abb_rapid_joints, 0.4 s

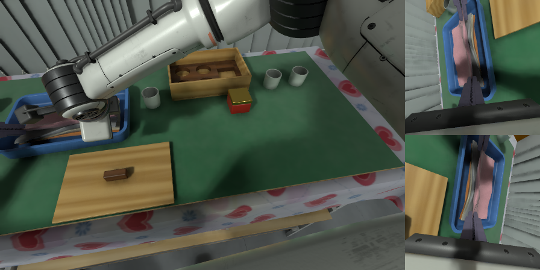R joints 107 -12 -117 82 70 -55 14, 535 156 70, 58 19 -79, 81 -1 59, 2. L joints 68 81 -74 106 87 -45 -72, 538 366 71, 56 -28 -78, -81 1 -59, 2. Torso joints 396. Base. Head -12 53. Camera 142 -16 458, 58 -13 -80, -22 -98 0
T_ROB_R: MoveAbsJ [107.2,-11.7,-117.3,82.3,70.1,-54.9,14.4], vmax, fine, tool0;
T_ROB_R: g_MoveTo 2.4;
T_ROB_L: MoveAbsJ [67.5,81.4,-74.4,106.1,86.9,-45.4,-72.4], vmax, fine, tool0;
T_ROB_L: g_MoveTo 2.4;
Set_torso [396.4];
Set_base [0.0,0.0,0.0];
Set_head [-12.4,53.3];

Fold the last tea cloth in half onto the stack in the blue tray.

T_ROB_R: MoveAbsJ [106.6,-12.0,-118.4,82.8,69.6,-54.2,15.9], vmax, fine, tool0;
T_ROB_L: MoveAbsJ [66.4,81.8,-75.2,106.8,86.0,-44.5,-71.9], vmax, fine, tool0;
T_ROB_L: g_MoveTo 2.5;
Set_torso [395.1];
